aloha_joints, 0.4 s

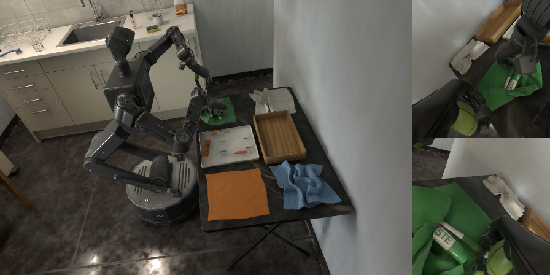R joints 61 26 -70 110 38 -83 53, 475 -15 2, 0 -1 -100, 93 37 0, 7, tips 17 26 106, 19 54 108, 6 43 74, -10 40 66, -21 39 60. L joints 106 54 -96 133 73 -75 68, 394 143 115, -9 0 -100, -96 25 9, 25, tips 15 -27 124, 21 -67 125, 4 -67 125, -12 -67 121, -27 -69 109. Torso joints 254. Base. Camera 547 -1335 1029, -10 74 -66, 99 0 -15
[1.844, 0.949, -1.668, 2.324, 1.267, -1.303, 1.188, 0.26, 0.015, -0.027, 0.124, 0.021, -0.067, 0.125, 0.004, -0.067, 0.125, -0.012, -0.067, 0.121, -0.027, -0.069, 0.109, 1.072, 0.454, -1.222, 1.928, 0.658, -1.440, 0.927, 0.08, 0.017, 0.026, 0.106, 0.019, 0.054, 0.108, 0.006, 0.043, 0.074, -0.010, 0.040, 0.066, -0.021, 0.039, 0.060, 0.254, 0.000, 0.000, 0.000]

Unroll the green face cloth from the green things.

[1.844, 0.949, -1.668, 2.324, 1.267, -1.303, 1.188, 0.26, 0.015, -0.027, 0.124, 0.021, -0.067, 0.125, 0.004, -0.067, 0.125, -0.013, -0.067, 0.122, -0.028, -0.069, 0.110, 1.072, 0.454, -1.222, 1.928, 0.658, -1.440, 0.927, 0.00, 0.018, 0.032, 0.105, 0.020, 0.048, 0.106, 0.006, 0.043, 0.072, -0.010, 0.040, 0.064, -0.021, 0.039, 0.058, 0.254, 0.000, 0.000, 0.000]
